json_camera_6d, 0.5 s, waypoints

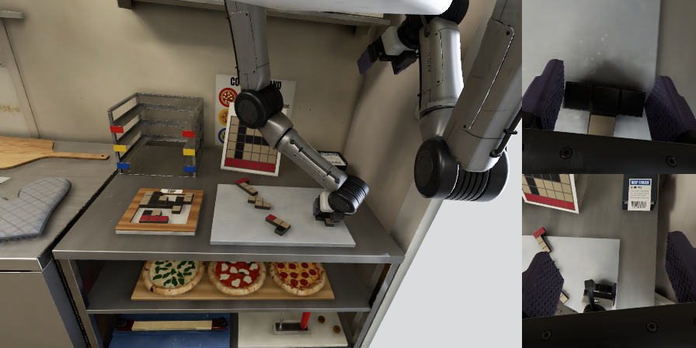R 308 -281 679, -22 23 95, 97 -8 25, 94. L 213 113 827, -6 36 93, 100 9 4, 74. Base. Camera 516, 9 -88 -47
{"right": {"position": [0.308, -0.281, 0.679], "rotation": [-0.135, -0.970, 0.204, 0.965, -0.082, 0.247], "gripper": 0.094}, "left": {"position": [0.213, 0.113, 0.827], "rotation": [0.068, -0.929, 0.365, 0.996, 0.087, 0.036], "gripper": 0.074}, "base": [0.000, 0.000, 0.000]}

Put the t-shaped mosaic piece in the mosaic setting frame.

{"right": {"position": [0.307, -0.281, 0.678], "rotation": [-0.135, -0.970, 0.204, 0.965, -0.082, 0.247], "gripper": 0.094}, "left": {"position": [0.167, 0.069, 0.815], "rotation": [0.070, -0.930, 0.361, 0.995, 0.089, 0.037], "gripper": 0.064}, "base": [0.000, 0.000, 0.000]}
